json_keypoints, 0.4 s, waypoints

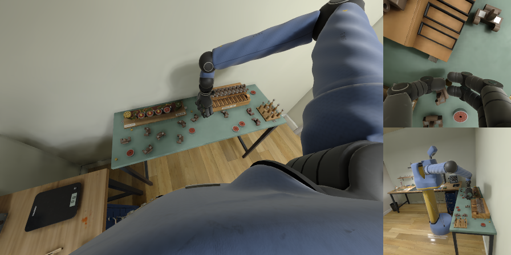R 642 -254 842, 0 0 -100, -93 -36 0, 2, tips 0 -14 158, 15 9 159, -15 10 159. Base. Head -16 57. Camera 123 -27 1532, 52 -15 -84, -27 -96 0
{"arm": {"points": [641.9, -254.1, 962.0, 651.9, -250.5, 842.0, 631.8, -258.3, 842.0], "thumb": [0.0, -14.2, 157.9], "index": [15.2, 9.3, 159.4], "middle": [-15.2, 10.2, 159.5]}, "base": [0.0, 0.0, 0.000], "head": [-0.278, 0.995]}

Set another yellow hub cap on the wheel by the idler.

{"arm": {"points": [682.0, -162.2, 994.0, 691.5, -160.4, 874.0, 672.0, -164.6, 874.1], "thumb": [0.0, -12.8, 157.7], "index": [15.2, 8.4, 159.3], "middle": [-15.2, 8.7, 159.3]}, "base": [0.0, 0.0, -0.001]}
